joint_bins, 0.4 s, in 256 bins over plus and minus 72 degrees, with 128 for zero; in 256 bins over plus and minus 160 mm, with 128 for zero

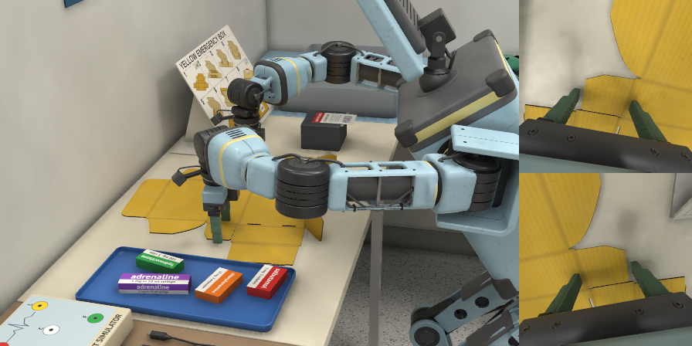R joints 130 29 -98 81 -81 84 -129, 594 -153 864, 0 4 -100, 0 -100 -4, 82. L joints 130 28 -98 80 -80 84 -128, 598 151 865, 0 -6 -100, 1 -100 6, 82. Torso joints 318. Base. Camera 224 1590 1690, 17 -89 -42, -98 -17 -4

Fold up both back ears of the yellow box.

128 132 133 130 132 126 127 167 128 132 133 131 132 126 126 166 128 128 128 128
